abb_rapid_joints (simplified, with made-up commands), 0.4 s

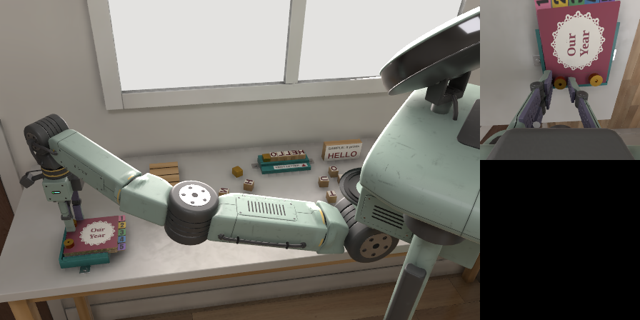R joints -46 101 87 45 84 100 -39, 848 268 62, -1 0 -100, -63 77 0, 28. Torso joints 574. Base. Camera 81 703 815, 44 -68 -58, -83 -56 2
MoveAbsJ [-46.3,101.0,87.0,45.0,84.2,100.2,-38.9], v10, fine, tool0;
g_MoveTo 28.1;
Set_torso [574.5];
Set_base [0.0,0.0,0.0];

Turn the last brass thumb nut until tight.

MoveAbsJ [-46.5,101.5,88.1,45.2,82.7,99.4,-91.7], v20, fine, tool0;
Set_base [-0.2,-0.2,0.0];
